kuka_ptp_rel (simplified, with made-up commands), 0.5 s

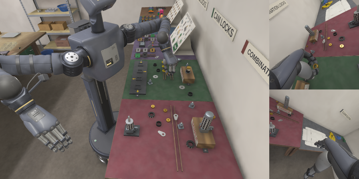R joints 64 124 -52 118 114 -60 -6, 330 -500 273, 0 0 -100, 100 9 0, 96, tips 15 -12 123, 21 106 124, 4 106 125, -13 107 122, -28 104 102. L joints 82 75 -78 142 66 -67 46, 403 206 154, 0 0 -100, -91 43 0, 14, tips 15 -33 124, 23 -62 125, 6 -63 125, -11 -43 56, -22 -42 51. Torso joints 686. Camera 759 -568 753, -48 58 -66, 79 60 -5

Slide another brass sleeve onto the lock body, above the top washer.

R: PTP_REL {A1 -0.01, A2 -0.02, A3 0.12, A4 -0.08, A5 0.06, A6 -0.12, A7 -0.02}
L: PTP_REL {A1 3.93, A2 -26.45, A3 -1.80, A4 -3.05, A5 -4.91, A6 -11.47, A7 16.21}
L: GRIP(0.0)
